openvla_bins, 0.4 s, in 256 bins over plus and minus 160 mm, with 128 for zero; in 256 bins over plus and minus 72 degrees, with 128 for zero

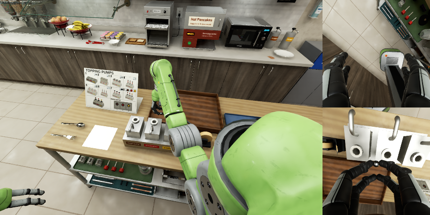R -1 16 779, 0 71 71, -100 0 0, 11, tips 19 -13 147, 18 14 147, -18 7 144, -18 -6 144. L -511 366 498, 0 71 71, 82 -40 41, 126, tips 18 74 147, 18 -74 147, -18 -74 147, -18 74 147. Base. Head -35 45. Camera 801, 0 -71 -71

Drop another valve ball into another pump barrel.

101 142 140 128 122 122 0 128 128 128 128 128 128 128 128 128 128 128 128 128 128 128 128 128 128 255 128 128 128 128 128 128 128 128 128 128 128 128 128 128 128 128 128
